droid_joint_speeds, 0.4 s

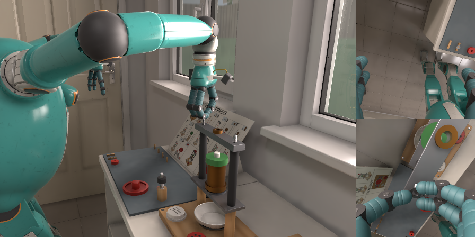R joints 87 103 -70 99 -74 89 -1, 413 -475 308, 5 1 -100, -95 -31 -6, 4, tips 0 -13 130, 12 9 130, -12 8 131. L joints 87 80 -56 127 -75 95 -22, 358 234 287, 0 0 -100, 0 -100 0, 126, tips 0 75 145, 12 -74 147, -12 -74 147. Torso joints 472. Base. Camera -101 -1084 521, 55 79 -27, 82 -57 1

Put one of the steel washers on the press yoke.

[-0.07, 0.00, -0.03, 0.03, -0.02, -0.10, 0.01, 1.00, 0.000, 0.000, 0.000, 0.000, 0.000, 0.000, 0.000, 0.000, 0.000, 0.00, 0.00, 0.00, 0.00, 0.00, 0.00, 0.00, 0.00, 0.000, 0.000, 0.000, 0.000, 0.000, 0.000, 0.000, 0.000, 0.000, 0.000, 0.000, 0.000, 0.000]
